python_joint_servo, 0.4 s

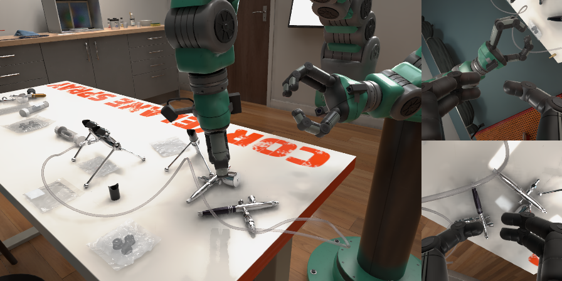R joints 12 19 -5 12 8 27 136, 730 -265 79, -10 5 -99, -79 -62 5, 21, tips 0 -19 129, 12 20 130, -12 18 130. L joints -30 15 10 36 -22 -33 -59, 627 -185 185, 80 -60 6, 44 50 -75, 29, tips 0 24 130, 12 -22 130, -12 -22 130. Camera 1137 4 345, -75 -53 -40, -57 82 -3
right.servo_j([0.215, 0.339, -0.088, 0.202, 0.140, 0.472, 2.382])
right.gripper.move(0.021)
right.move_thumb(0.000, -0.019, 0.129)
right.move_index(0.012, 0.020, 0.130)
right.move_middle(-0.012, 0.018, 0.130)
left.servo_j([-0.529, 0.254, 0.179, 0.635, -0.377, -0.573, -1.032])
left.gripper.move(0.029)
left.move_thumb(0.000, 0.024, 0.130)
left.move_index(0.012, -0.022, 0.130)
left.move_middle(-0.012, -0.022, 0.130)

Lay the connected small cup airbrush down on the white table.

right.servo_j([0.250, 0.309, -0.064, 0.202, 0.112, 0.507, 2.316])
right.gripper.move(0.025)
right.move_thumb(0.000, -0.021, 0.130)
right.move_index(0.012, 0.021, 0.131)
right.move_middle(-0.012, 0.021, 0.131)
left.move_thumb(0.000, 0.023, 0.129)
left.move_index(0.012, -0.023, 0.130)
